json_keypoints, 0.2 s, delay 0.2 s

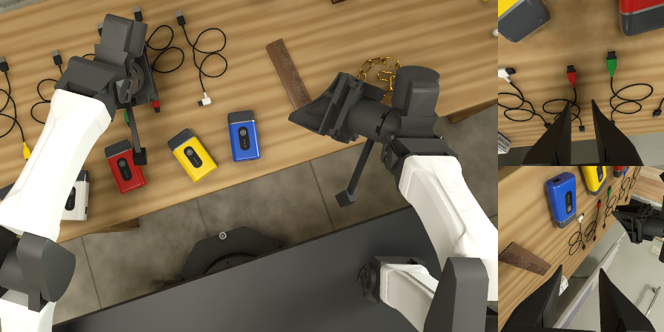R 365 -258 919, 67 55 -51, 16 56 81, 47. L 518 0 847, 39 -4 -92, 10 100 -1, 27. Camera 229 -124 1670, 12 -3 -99, -31 -95 -1
{"right": {"points": [285.0, -323.9, 979.9, 359.5, -277.2, 891.6, 370.5, -239.6, 946.3]}, "left": {"points": [471.6, 5.7, 957.8, 520.7, 23.8, 847.3, 516.1, -23.0, 847.6]}}

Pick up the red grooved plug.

{"right": {"points": [323.1, -291.9, 940.2, 392.7, -212.4, 875.8, 397.1, -193.0, 932.8]}, "left": {"points": [485.0, -2.5, 925.2, 537.3, 15.8, 816.2, 532.3, -31.0, 816.1]}}
